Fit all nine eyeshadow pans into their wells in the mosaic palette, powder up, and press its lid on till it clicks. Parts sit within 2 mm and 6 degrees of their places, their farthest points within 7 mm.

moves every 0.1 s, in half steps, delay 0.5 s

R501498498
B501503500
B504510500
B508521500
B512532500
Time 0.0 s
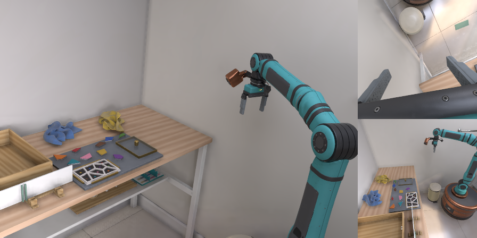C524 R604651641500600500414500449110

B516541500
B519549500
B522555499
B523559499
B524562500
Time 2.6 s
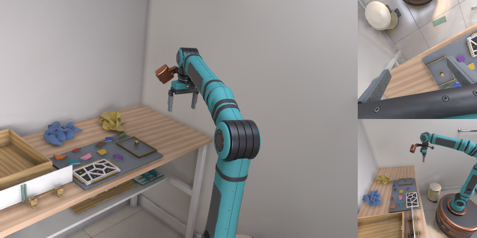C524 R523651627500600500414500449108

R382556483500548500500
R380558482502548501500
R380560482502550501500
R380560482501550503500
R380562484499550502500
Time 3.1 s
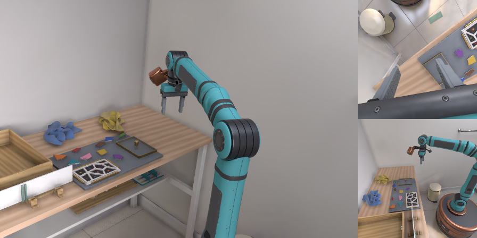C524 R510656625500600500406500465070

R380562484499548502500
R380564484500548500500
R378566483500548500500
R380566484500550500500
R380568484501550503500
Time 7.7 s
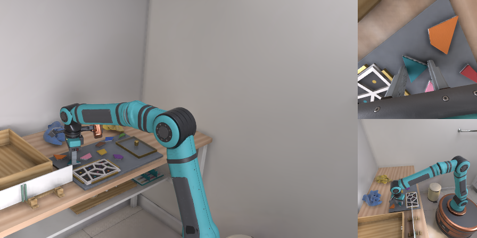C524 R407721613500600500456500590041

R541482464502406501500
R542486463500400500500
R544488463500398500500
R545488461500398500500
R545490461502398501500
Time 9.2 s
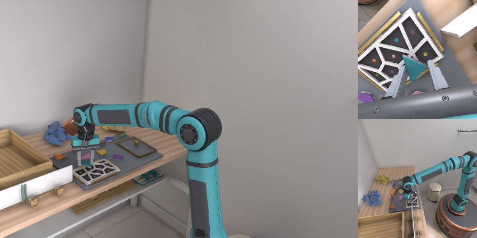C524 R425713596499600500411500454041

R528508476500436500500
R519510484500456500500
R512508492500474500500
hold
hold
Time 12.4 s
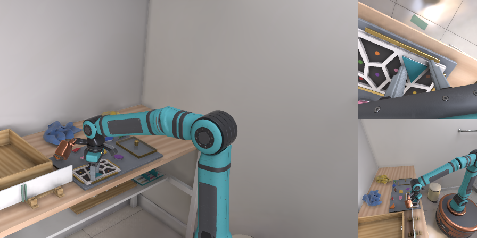C524 R437721586500600500492500400044

R430484610500426500500
R425488619500420500500
R423492623500418500500
R421496624502418501500
R421500624502418501500
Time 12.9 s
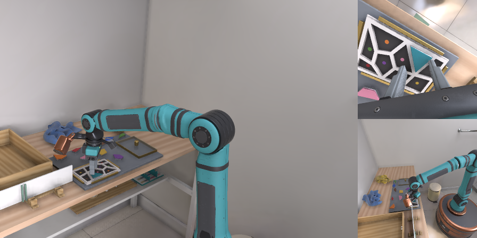C524 R434715591500600500503500400044

R425504619502420501500
R432508607500428500500
R445512588500440500500
R461516564502456501500
R476516540502472501500
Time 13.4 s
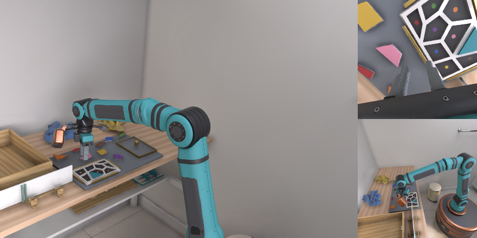C524 R419714613500600500554500416034

R488510521
R496502509
hold
hold
hold
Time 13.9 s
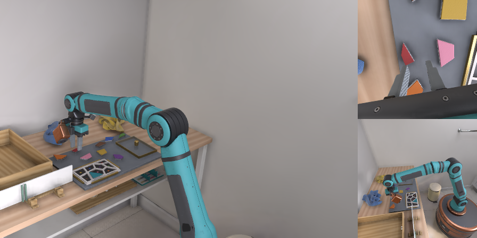C524 R405716633500600499586500449034

R501510498500504500500
R500520500500506500500
R500526500
R502522501
R503512499
R503504499500500500487
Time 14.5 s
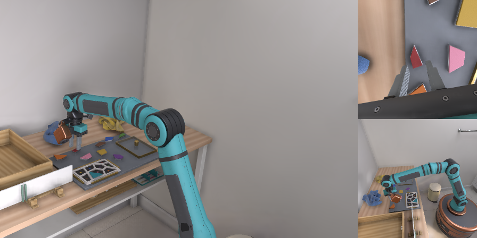C524 R403717636500600500589500455034

hold
hold
hold
R503496499
R503486499
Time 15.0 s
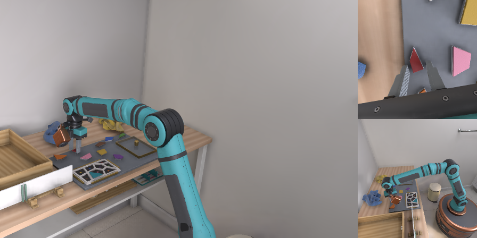C524 R403722636500600500588500452034

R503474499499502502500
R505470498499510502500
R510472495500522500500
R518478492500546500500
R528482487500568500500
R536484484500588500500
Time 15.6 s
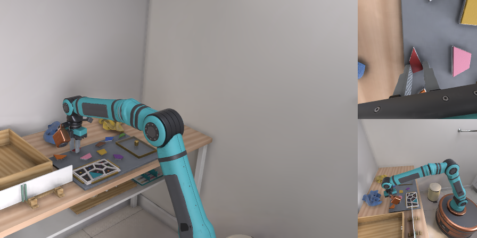C524 R403721636500600500588500453022

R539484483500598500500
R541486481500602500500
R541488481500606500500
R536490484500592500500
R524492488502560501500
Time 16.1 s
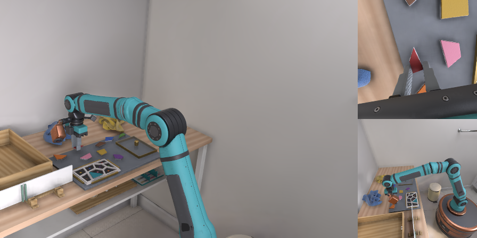C524 R406717635500600500572500431023

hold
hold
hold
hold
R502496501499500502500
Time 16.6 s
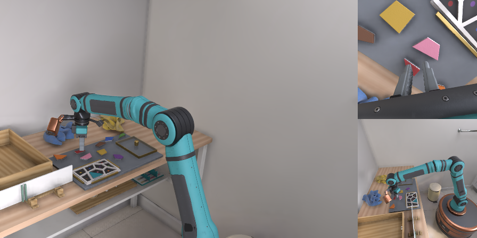C524 R413715632500600500513500401021

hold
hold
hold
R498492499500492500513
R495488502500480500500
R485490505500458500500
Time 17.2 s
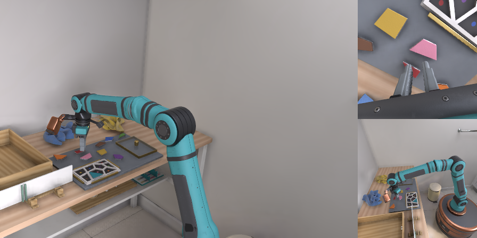C524 R414715631500600500506500400021

R477496509500438500500
R473504509500428500500
R473510509500428500500
R478514507500442500500
R485516505500458500500
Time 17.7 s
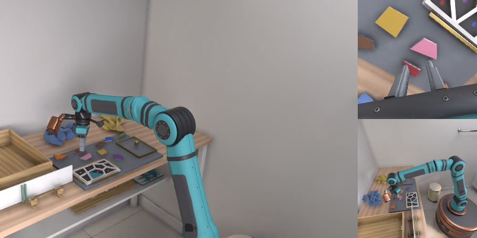C524 R413714631500600500509500400034

R493510502500476500500
hold
R500500500
hold
hold
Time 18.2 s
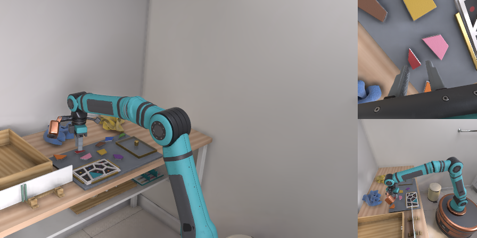C524 R408716633500600500550500414034

hold
R501508498500498500500
R501520498500496500500
R500526500
R502522501
R503514499
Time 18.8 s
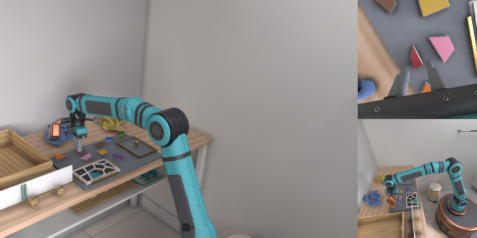C524 R407717634500600500559500420034

R503506499500500500487
hold
hold
hold
R503496499
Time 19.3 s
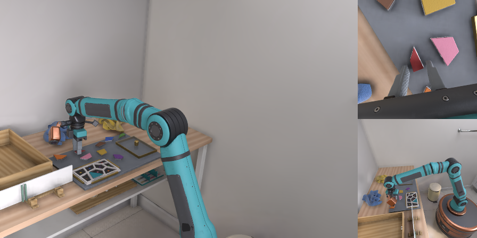C524 R407721634500600500561500421034

R503486499
R503474499
R505468498502508501500
R510472495502520501500
R518478492500544500500
R528482489500566500500
R535484486500584500500
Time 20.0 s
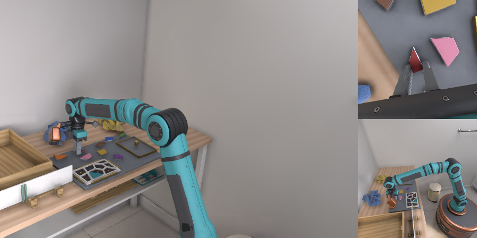C524 R407721634500600500561500420022

R539484483500594500500
R539484483502600501500
R541486483502602501500
R541488483502602501500
R541488481501602503500
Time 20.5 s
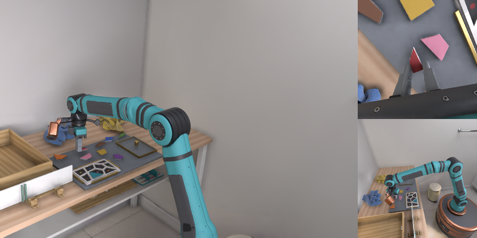C524 R410717632500600500539500408022

R541492481499602502500
R541492481499602502500
R541492481500602500500
R541494483500602500500
R541494481500602500500
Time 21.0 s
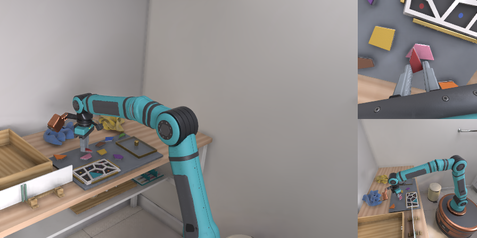C524 R417715629500600501472501404022

R541496481500602500500
R539498481500602500500
R541498481500602500500
R541500483500602500500
R541502483500602500500
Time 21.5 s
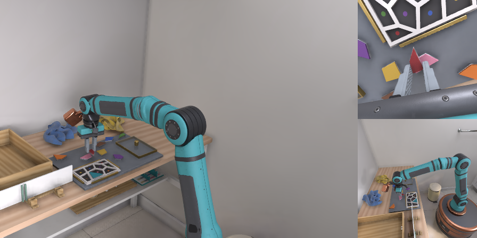C524 R425714626500600500416500445022

R541502483500602500500
R539502481501600498500
R536504484501594498500
R532506484501582498500
R526508488500564500500
